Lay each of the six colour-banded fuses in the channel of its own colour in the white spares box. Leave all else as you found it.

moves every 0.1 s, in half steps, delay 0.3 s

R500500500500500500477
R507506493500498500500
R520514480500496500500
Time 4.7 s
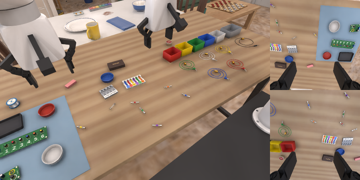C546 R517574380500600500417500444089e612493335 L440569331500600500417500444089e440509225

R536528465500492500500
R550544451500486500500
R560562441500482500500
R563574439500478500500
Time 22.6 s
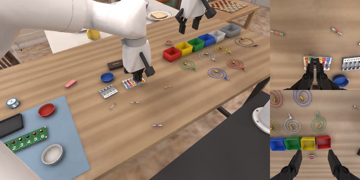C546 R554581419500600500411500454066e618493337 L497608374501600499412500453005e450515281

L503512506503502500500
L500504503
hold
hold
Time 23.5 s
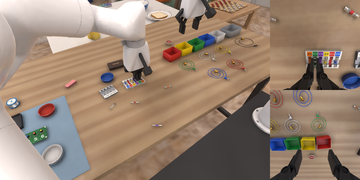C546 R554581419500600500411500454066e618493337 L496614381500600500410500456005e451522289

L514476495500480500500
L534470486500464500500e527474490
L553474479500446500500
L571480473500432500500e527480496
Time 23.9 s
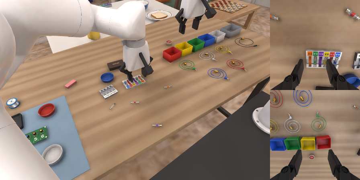C546 R554581419500600500411500454066e618493337 L496613380500600500413500451065e451521288

L574492470499420501500e524490502
L578504468499418501500e520498509
L580510470500420500500e515506513
L565522473500422500500e497522523
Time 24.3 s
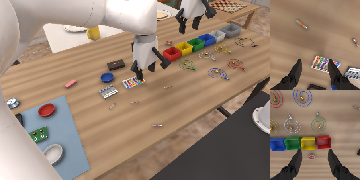C546 R554581419500600500411500454066e618493337 L507607376500600500438500422066e457516287

L554530478500432500500e481540529
L534532486500448500500e480542528
L518526493501466499500e483534520
L507518499501484499500e489520511
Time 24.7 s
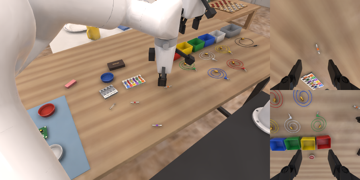C546 R554581419500600500411500454066e618493337 L523609370500600500493500400066e459518290

L501510499e494512506
L500504500500500500500
hold
hold
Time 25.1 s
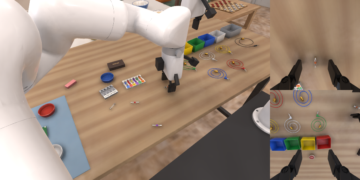C546 R554581419500600500411500454066e618493337 L528615368500600500521500402066e456525294

hold
L500498500500500500460
L500498500500500500460
L501500501500500500460
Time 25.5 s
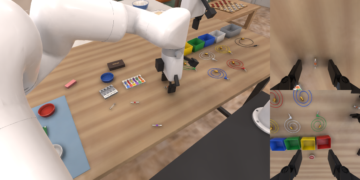C546 R554581419500600500411500454066e618493337 L528616368500600500521500402066e456526295

L500500500500500500460
L500500500500500500471
L500500500
hold
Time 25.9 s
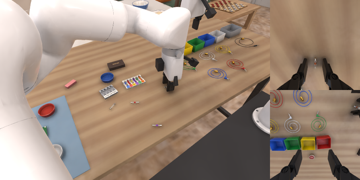C546 R554581419500600500411500454066e618493337 L528615368500600500521500402029e456526295

hold
hold
hold
L500498500
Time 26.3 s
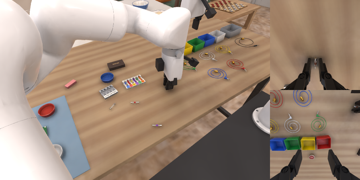C546 R554581419500600500411500454066e618493337 L528615368500600500521500402012e456526295

L494486503500510500500
L486474508500522500500
L464470518500542500500
L447472526500564500500
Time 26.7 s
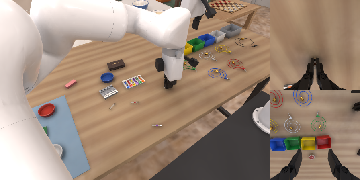C546 R554581419500600500411500454066e618493337 L528616368500600500521500402005e456526295

L430480535499580501500
L426488536499590501500
L423502536499594501500
L429508536500590500500
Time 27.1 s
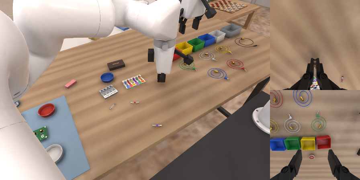C546 R554581419500600500411500454066e618493337 L519609372500600501482501402005e451526293

L446516528500576500500
L462520521500560500500
L477520511500540500500
L490516504500520500500
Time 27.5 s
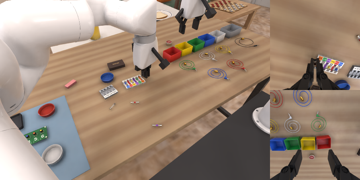C546 R554581419500600500411500454066e618493337 L504609380500600500424500435005e444533293

L499508501501508501500
hold
L500500500
L500500500
